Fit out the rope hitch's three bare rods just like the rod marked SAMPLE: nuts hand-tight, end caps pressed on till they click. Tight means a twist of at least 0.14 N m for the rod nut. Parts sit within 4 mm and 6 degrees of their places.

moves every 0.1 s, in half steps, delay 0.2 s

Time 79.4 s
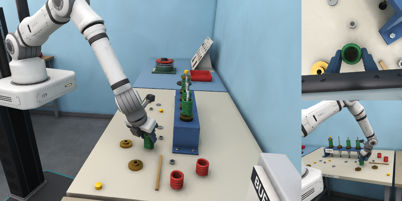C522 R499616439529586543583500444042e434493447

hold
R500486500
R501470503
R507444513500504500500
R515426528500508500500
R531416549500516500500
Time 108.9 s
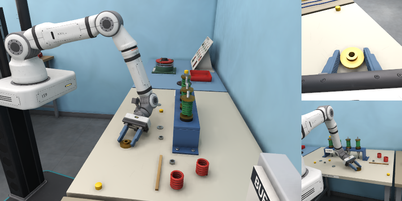C522 R475623440460547421411500545051e457512491

R511422487500472527500
R521410481496454547500
R533408479492440565500
R543410481488434577500
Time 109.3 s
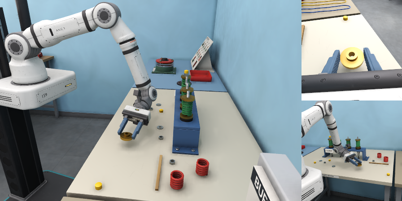C522 R476611438466542416406488532051e455505491

R548410488482436580500
R553412497478438580500
R558416509473440580500
R564420519467444580500
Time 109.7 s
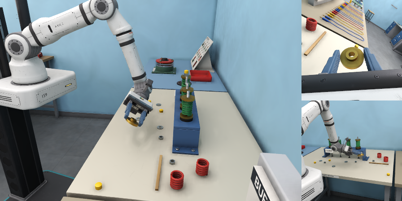C522 R485593435491521403420440495051e452497494

R569428528461446579500
R576434540453450577500
R580442554446452576500
R582448568439454572500
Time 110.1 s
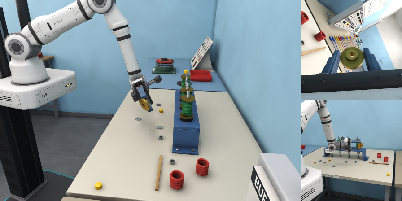C522 R498577439524501403469405491051e450491497

R583456580434456565500
R580464589428460558500
R578474599425464552500
R570482606422468544500
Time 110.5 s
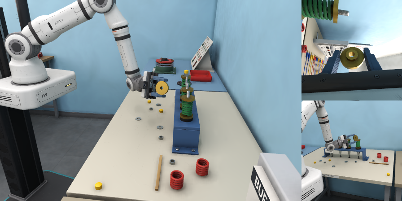C522 R515567454557481420514406532051e450491500

R563488612419470536500
R554494616419472527500
R543500620420474521500
R530502614427478512500
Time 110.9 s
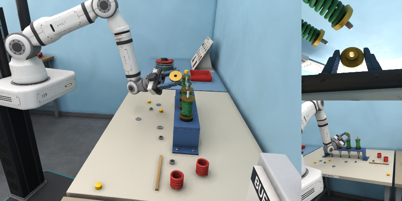C522 R529564476580465451525445580051e452495503

R518502598435482505500
R510502570453488501500
R505502543471492499500
R501500521487496498500
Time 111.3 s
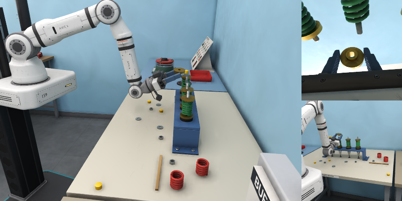C522 R535564498588455483515492598051e454501506

hold
R500500500
hold
hold
hold
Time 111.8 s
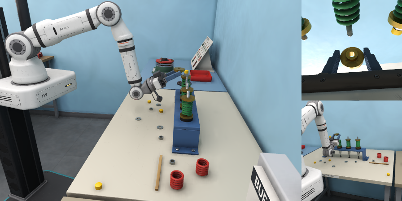C522 R535564502588453489513500599051e455503506

R510500498
R524502496
R543506495498500499500
R550512494
R537518494
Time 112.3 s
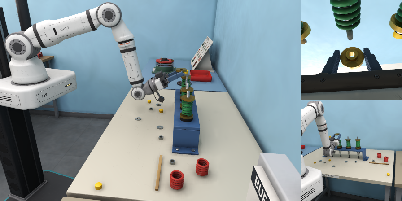C522 R538565501588453489513500599051e455505506

R515522496
R501518498
R498512499
R500506500
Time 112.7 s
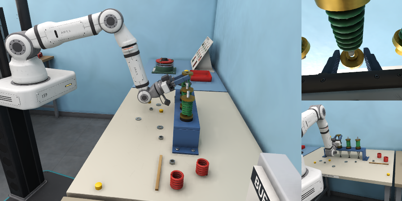C522 R545569501588453489513501599051e457510505

hold
hold
hold
R500510500
R500524500
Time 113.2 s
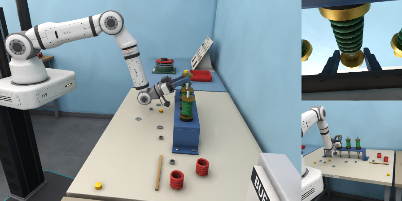C522 R545570501588453489513501599051e457512505

R499536502
R499536502
R500530500
R500520500
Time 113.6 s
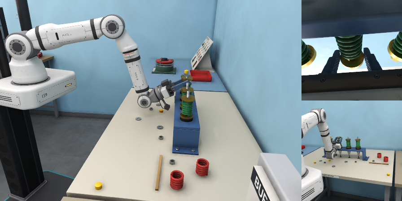C522 R545575501588453489513501599051e458516505

R500510500
hold
hold
R498500499500500500514
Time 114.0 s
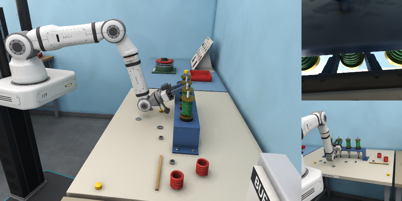C522 R545579501588453489513501599051e459521505

R498500499500500500513
hold
hold
hold
hold
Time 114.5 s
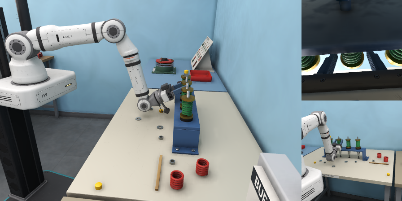C522 R544579500588453489513501599064e459520505

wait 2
R495490502
R486478502
R473454504
R461438507
R456416512500500504500
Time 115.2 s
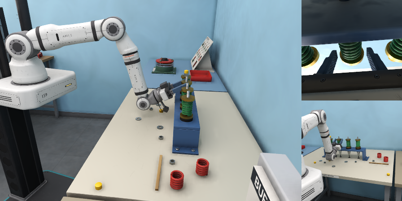C522 R543577501588453489513501599064e459518505

R461410516501498512486
R488416532504492527500
R518434549508486547500
R533462564507484557500
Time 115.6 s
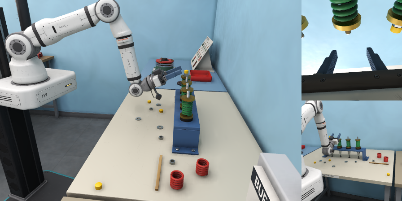C522 R535560503590458490512501599061e453500507

R531486567506482564500
R524512568504482564500
R512524569503482566500
R496542570499482569500
